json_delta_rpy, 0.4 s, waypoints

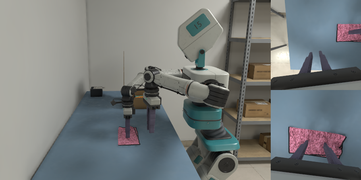R 500 85 21, 0 -1 -100, 4 -100 1, 66. L 387 345 158, 0 0 -100, 19 -98 0, 28. Base. Camera 487 1413 611, -2 -97 -24, -100 2 0

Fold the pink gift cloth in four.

{"right": {"position": {"x": 0.0, "y": 0.6, "z": -9.1}, "rotation": {"roll": 0.3, "pitch": -0.2, "yaw": 0.0}, "grip": 0.44}, "left": {"position": {"x": 0.0, "y": 0.0, "z": -0.1}}}
